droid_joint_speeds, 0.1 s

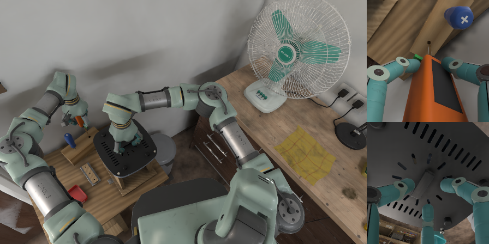R joints 98 -8 -92 83 -116 106 34, 426 145 304, 0 0 -100, -92 -39 0, 41, tips 0 -29 147, 25 14 147, -25 14 147. L joints 88 38 -94 64 -121 101 93, 615 320 221, 0 -1 -100, -14 99 -1, 37, tips 0 29 145, 18 -9 145, -25 -16 146. Torso joints 379. Base. Camera 27 130 1066, 50 -25 -83, -26 -96 13

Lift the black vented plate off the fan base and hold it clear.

[-0.06, 0.00, -0.04, 0.02, -0.04, -0.05, 0.04, 0.70, 0.000, 0.000, 0.000, 0.000, 0.000, 0.000, 0.000, 0.000, 0.000, -0.15, -0.03, 0.04, -0.08, -0.01, -0.14, 0.06, 0.84, 0.000, 0.000, 0.000, 0.000, 0.000, 0.000, 0.000, 0.000, 0.000, 0.000, 0.000, 0.000, 0.00]
